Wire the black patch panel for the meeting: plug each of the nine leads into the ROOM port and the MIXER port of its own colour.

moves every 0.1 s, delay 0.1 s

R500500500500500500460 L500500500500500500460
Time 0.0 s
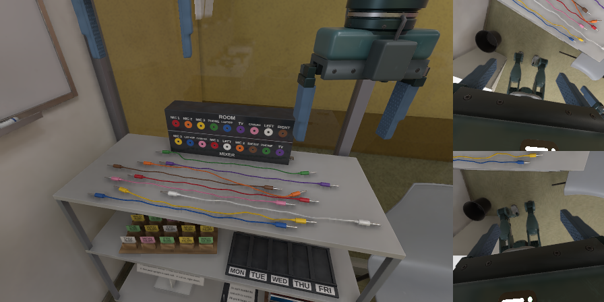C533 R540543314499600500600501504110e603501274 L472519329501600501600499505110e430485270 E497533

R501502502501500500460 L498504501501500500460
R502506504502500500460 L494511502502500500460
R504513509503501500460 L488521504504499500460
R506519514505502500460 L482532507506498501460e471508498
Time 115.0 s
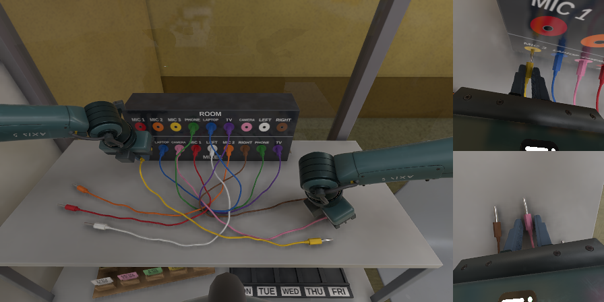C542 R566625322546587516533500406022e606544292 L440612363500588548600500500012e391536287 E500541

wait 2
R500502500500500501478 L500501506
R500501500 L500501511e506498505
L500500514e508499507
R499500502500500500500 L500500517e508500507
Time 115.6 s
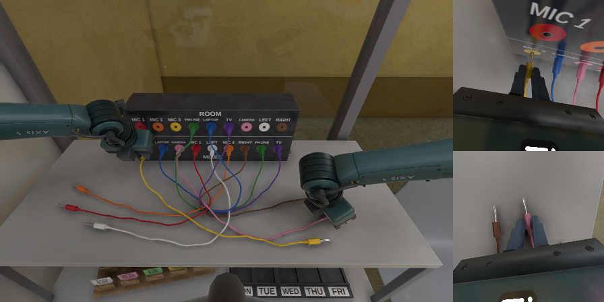C542 R566625322546588516533500406013e606544292 L440612364500588547600500500012e392536288 E500541

L500500520e509502508
L500500522e509503508
L500500522e507503506
R500501502 L500500517e504501503
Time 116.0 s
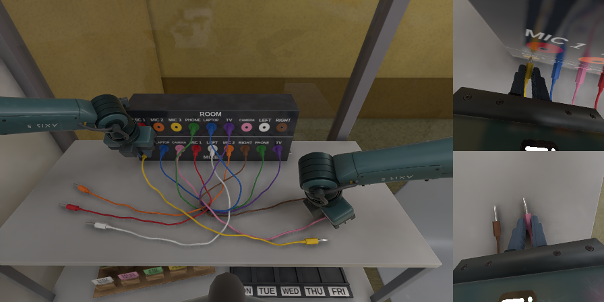C541 R566625322546588516533500406012e606544293 L440612369500589545600500500013e395536292 E500541

R500494501 L500500506
R500488501 L500500500
R500491501 L500500499
hold
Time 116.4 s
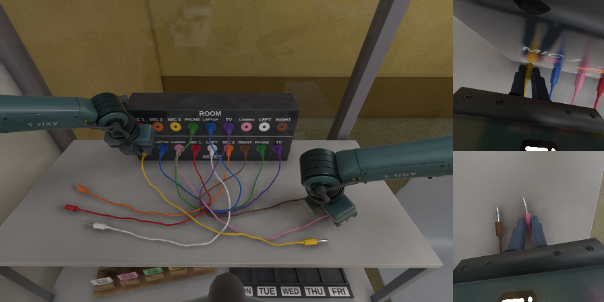C542 R566622322545588516533500406012e606542291 L440612368500589546600500500012e395536290 E500541

hold
hold
hold
L500500507
L500500514
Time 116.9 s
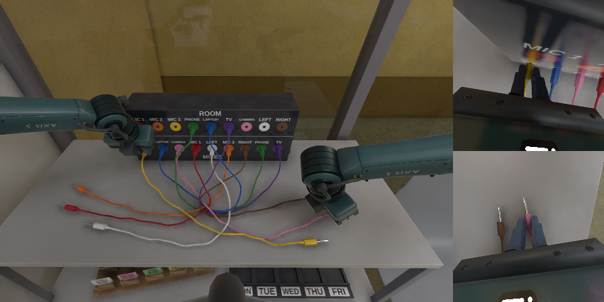C542 R566621322545588516533500406012e606542291 L440612368500588547600500500012e394536290 E500541

L500500515
L500500513
hold
hold
L500500506
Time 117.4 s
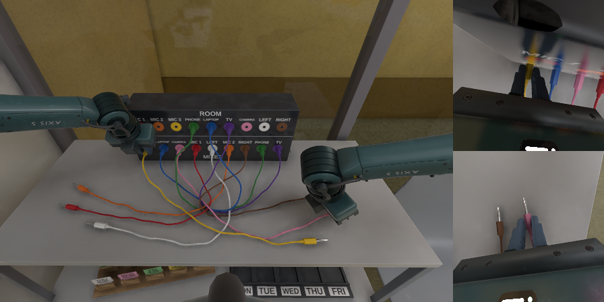C541 R566621322546588516533500406012e606542292 L440612370500589545600500500012e396536292 E500541

L500500499
L500500498
hold
hold
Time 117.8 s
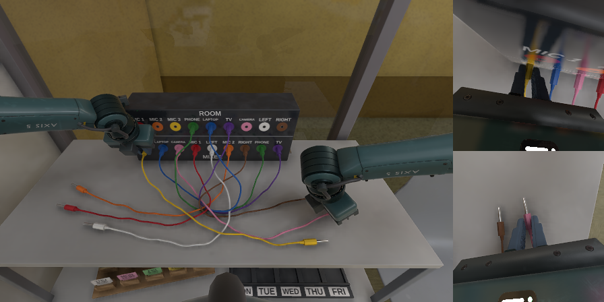C542 R566621322546588516533500406012e606542291 L440612369500588547600500500012e394536290 E500541

hold
L500500500500500500500
hold
hold
hold
L500500500
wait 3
L500500500500500500510
hold
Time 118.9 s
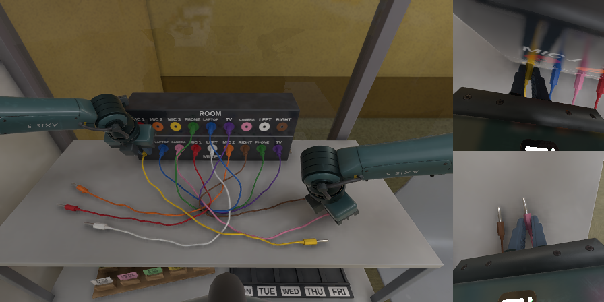C542 R566621322546588516533500406012e606542291 L440612369500588547600500500012e395536290 E500541

hold
hold
R500498500500499500500 L500499499
R497491501500497500500 L500494496
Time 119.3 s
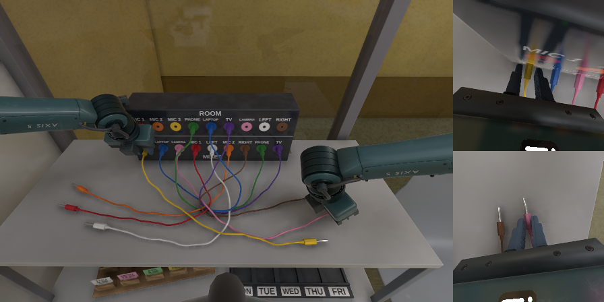C542 R566621322545588516533500406012e606542291 L440612369500588547600500500022e395536290 E500541

R494482503500493500500 L499489492501499500500
R490469506500488500500 L496483487501496500500
R487460508500484500500 L493481482500492500500
R484457510500482500500 L488483478500488500500
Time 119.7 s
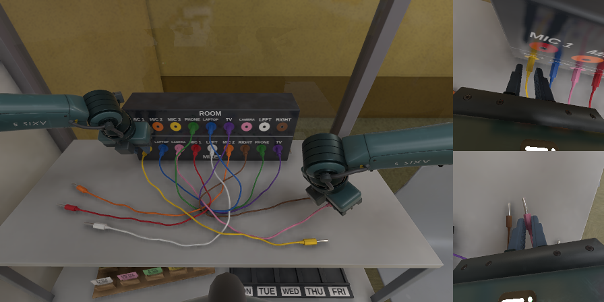C542 R562609324542588524549500413012e607536290 L439606363497588548600500506022e391533286 E500541

R480460512500481499500 L484488477500484500500
R471469517500481499500 L478495479500481500500
R464478521500481499500 L473501483500481500500
R459484523500481500500 L470506486500481500500
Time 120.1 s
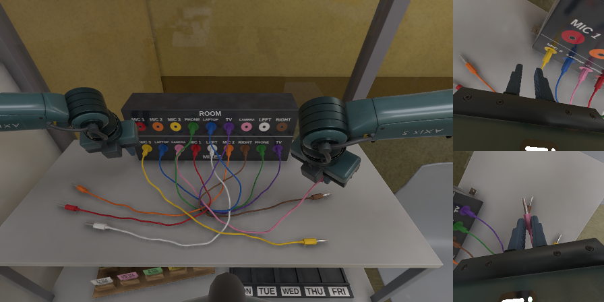C542 R550595331535587534571500430012e602529292 L430603354485588546595500531022e386532281 E500541

R457486524500481500500e474489514 L469507487500481500500
R456487524500481500500 L468508487499482500500
R456488524501481500500 L467508487499482500500e492502490
R456490523501481500500 L468509487500481501500
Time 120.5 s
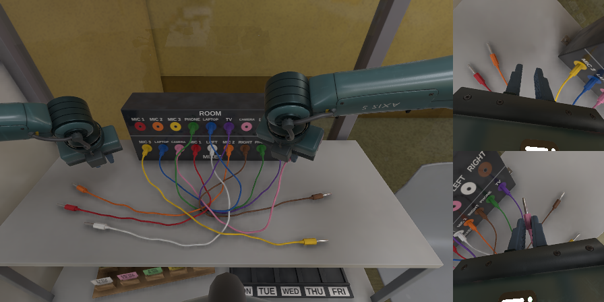C542 R531589341524587543588500452012e590525298 L416606349474588539583500556022e382533276 E500541

R459495522500481500500 L471508488500481501500
R464500522500481500500 L473512489500481500500
R472505522500481500500 L478516491500481500500
R483510521501481500500 L484519492500482500500
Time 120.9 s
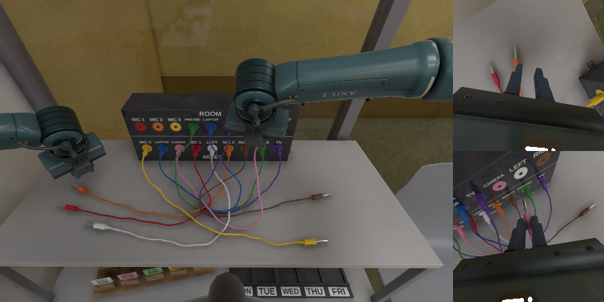C542 R517588349513587547597499475012e582526302 L406610344464588532567500575022e380535274 E500541

R492512519501482500500 L489519494500483500500
R497510514500486500500 L493516496500487500500
R499506510500491500500 L496511498500492500500
L498505499500496500500
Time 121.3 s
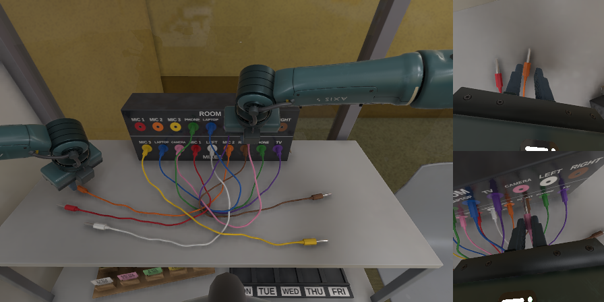C542 R514593357502587549600499498012e582529303 L401618342458588523549500587022e381538276 E500541

R500501501
hold
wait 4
L500499501
hold
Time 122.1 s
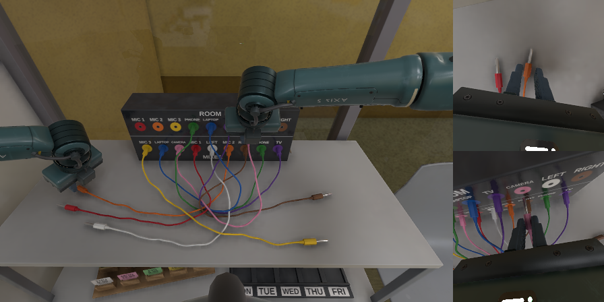C542 R514593357501587550600499500012e582530303 L401618342458588522547500588022e381539277 E500541

hold
hold
R500500501499500500500 L500502500
R500500503498500500500 L500504500500499500500
R500500505498500501500 L500506500500498500500
